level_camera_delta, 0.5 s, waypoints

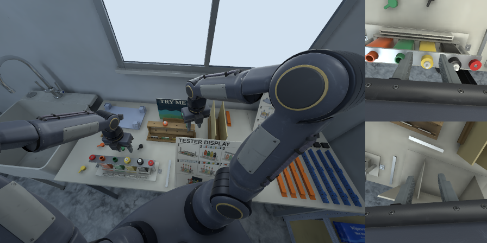R 53 529 382, 0 100 0, 95 0 33, 42. L -278 619 308, 0 100 -1, 100 0 -9, 46. Base. Head -25 52. Camera 798, 0 79 61, 100 0 0

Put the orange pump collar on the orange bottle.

R613556536500429500500 L598503613501500500500 B500500500 E501500
